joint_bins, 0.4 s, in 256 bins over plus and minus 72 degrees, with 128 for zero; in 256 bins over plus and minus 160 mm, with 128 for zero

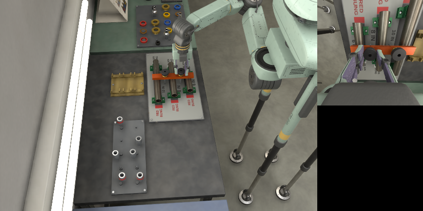R joints 93 109 -76 125 -66 90 125, 553 -161 97, -2 1 -100, 100 -1 -2, 34. Torso joints 619. Base. Camera 717 838 1165, -3 -60 -80, -100 6 -1

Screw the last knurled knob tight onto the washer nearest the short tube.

129 131 127 128 130 125 190 0 127 128 128 128
